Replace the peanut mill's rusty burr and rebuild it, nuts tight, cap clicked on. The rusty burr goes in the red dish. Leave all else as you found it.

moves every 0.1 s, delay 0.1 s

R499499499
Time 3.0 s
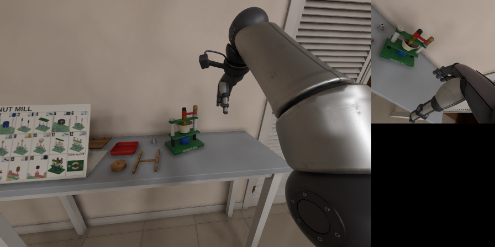C521 R530523348500600500507500600081t513490603i518589604m503590605r489590602e538527269 E505521

R499498499e500499500
R499494499e500495500
R499489500e500490500
R499483500e500483500
R499477500e500477500
R499471500e499476504
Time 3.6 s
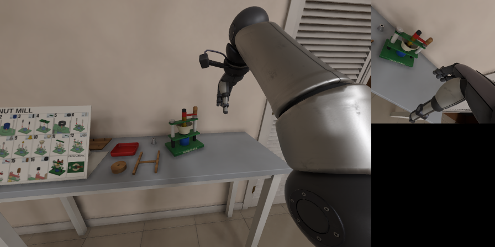C521 R530523348500600500507500600081t513490603i518589604m503590605r489590602e538527269 E505521

R499466499e496483516
R499464500e495487520
R499465500e496483516
R499467500e499475507
R499466499e499471502
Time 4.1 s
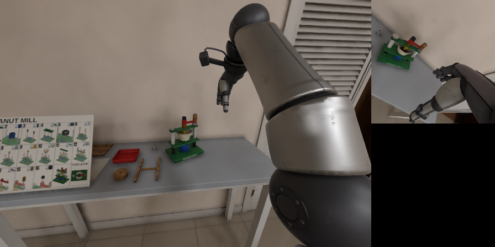C521 R530521348500600500507500600081t513490603i518589604m503590605r489590602e536531273 E505521

R499467499e500469500
R499467499e500469500
R499468500e500468499
R499468500e500468499
R499468500e500468498
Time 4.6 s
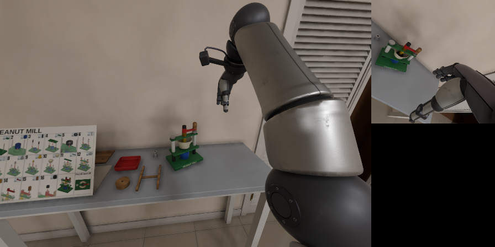C521 R530521347500600500507500600081t513490603i518589604m503590605r489590602e536532274 E505521

R499468500e501467498
R499466500e500469500
R499467499e500469500
R499467499e500469500
R499467499e500469500
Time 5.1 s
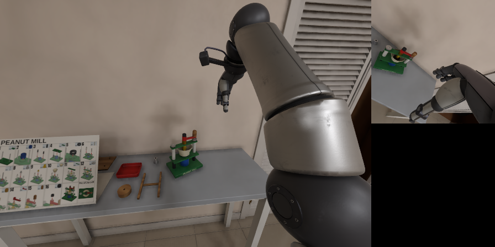C521 R530521348500600500507500600081t513490603i518589604m503590605r489590602e536532274 E505521

R499467500e500469500
R499467500e500469500
R499468500e500468499
R499468500e501466497
R499471499e503457486
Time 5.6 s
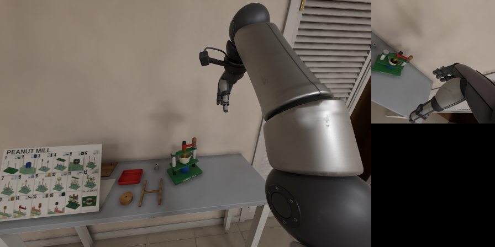C521 R530521348500600500507500600081t513490603i518589604m503590605r489590602e536532274 E505521

R499475499e505454479
R499482499e504464482
R500488498e503479490
R500494499e501492497
hold
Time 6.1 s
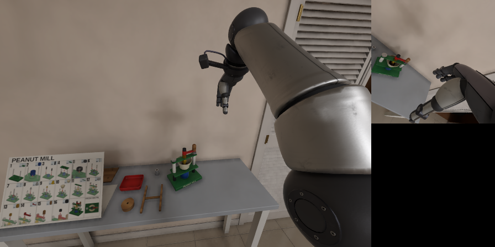C521 R530523348500600500507500600081t513490603i518589604m503590605r489590602e538528269 E505521

hold
hold
R499499499
R502503500499501500500
R509512503496502501500
R519525506492504503500
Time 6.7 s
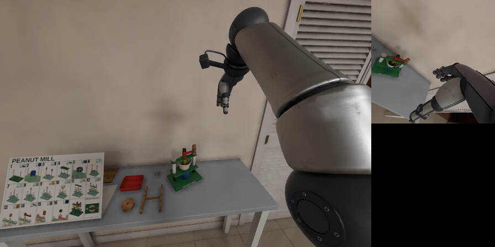C521 R530523348500600500507500600081t513490603i518589604m503590605r489590602e538527269 E505521

R529540509488506505500e524504505
R536555509484507506500e534506506
R540569507480507506500e543509507
R539579502479505505500e549512506
R535585496479503503500e555516504
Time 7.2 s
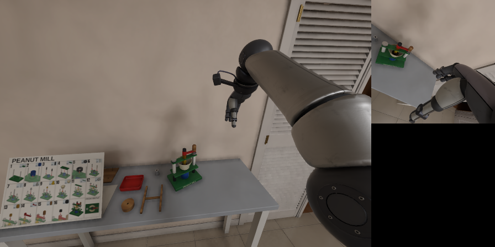C521 R541539350493598483514517597081t513490603i518589604m503590605r489590602e547529270 E505521

R529585489481500502500e559521501
R522580483485497501500e563525498
R515571478490495500500e564530494
R510558476497493498500e563533489
R507544475504492497500e560536484
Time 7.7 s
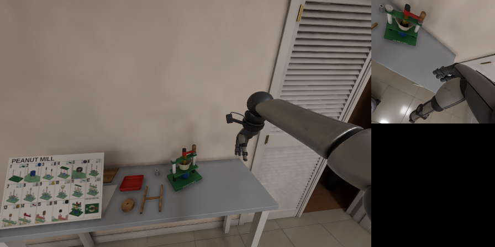C521 R552571346490591460514541590081t513490603i518589604m503590605r489590602e570537271 E505521

R505529476511493497500e557538479
R505516477517494497500e552538476
R506505479521496497500e546537473
R508497481522497497500e538534473
R508491484522499497500e531530474
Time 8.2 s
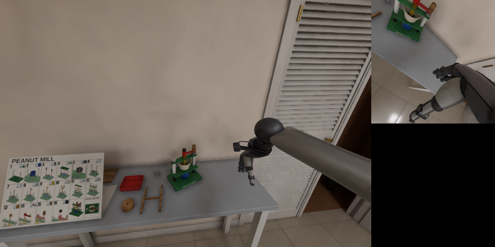C521 R555584338496595469507532595081t513490603i518589604m503590605r489590602e592551263 E505521

R508489486520500498500e524525477
R506488489517501498500e518520481
R505491492512501499500
R502494495507501499500
hold
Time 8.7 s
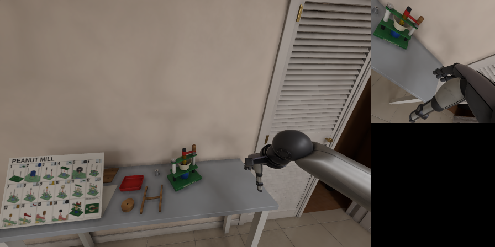C521 R559581334500600497507503600081t513490603i518589604m503590605r489590602e601561255 E505521

hold
hold
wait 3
R498498499
hold
hold
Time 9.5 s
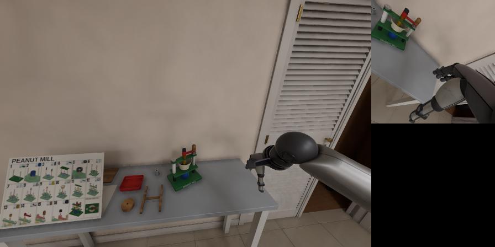C521 R559580333500600500507500600081t513490603i518589604m503590605r489590602e602561254 E505521

hold
hold
B503501501
B511505505
R498500501 B522511510
B532517514
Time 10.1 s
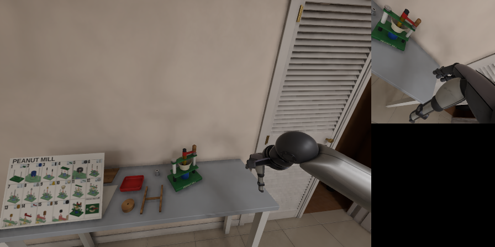C521 R559580333500600500507500600081t513490603i518589604m503590605r489590602e601561255 E505521

B541522518
B549526522
B555530524
B558531526
B559532526
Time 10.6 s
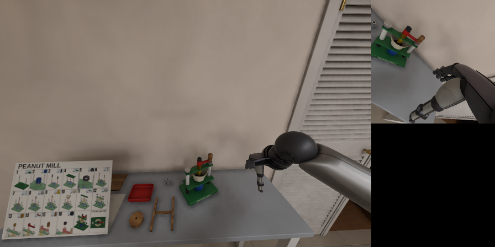C521 R559580333500600500507500600081t513490603i518589604m503590605r489590602e601561255 E505521

B559531526
B556530525
B551527523
B544523520
B536519516
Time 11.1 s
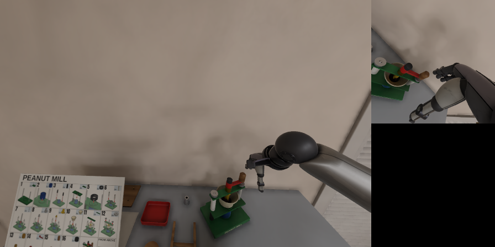C521 R559580333500600500507500600081t513490603i518589604m503590605r489590602e602561253 E505521

B526514512
B515508507
hold
hold
hold
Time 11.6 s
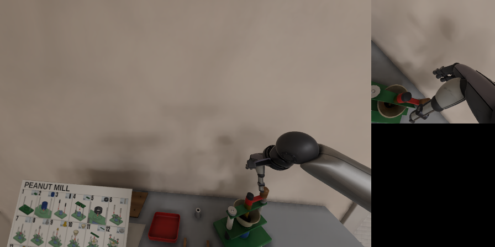C521 R559580332500600500507500600081t513490603i518589604m503590605r489590602e603561252 E505521

hold
hold
hold
hold
hold
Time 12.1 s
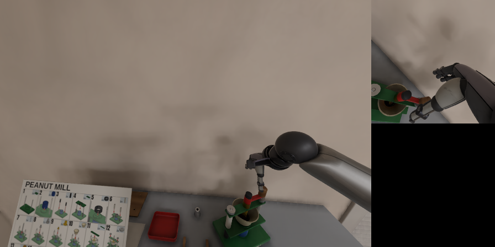C521 R559580333500600500507500600081t513490603i518589604m503590605r489590602e602561254 E505521

E499506
E493527
E485559
E477590
E472607
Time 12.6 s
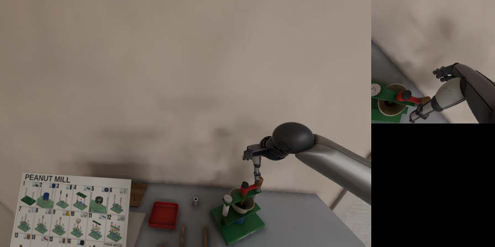C526 R557578334500600500505500600081t513490603i518589604m503590605r489590602e601559256 E503526

E473603
E480578
hold
hold
hold
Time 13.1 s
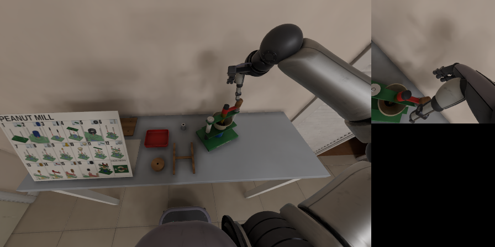C553 R543568345500600500494500600081t513490603i518589604m503590605r489590602e597549272 E497553

hold
hold
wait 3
Ri501500500r500493501
Rm501500500r500468497
Ri502500500m502500500r501447476
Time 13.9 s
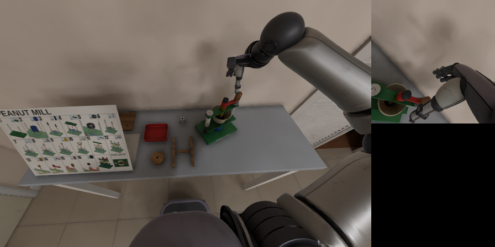C554 R543567345500600500493500600081t513490603i518589604m503590605r489586603e597549273 E496554

Rr502454458
Rr501476461
Rr501494477
hold
Rr501500495
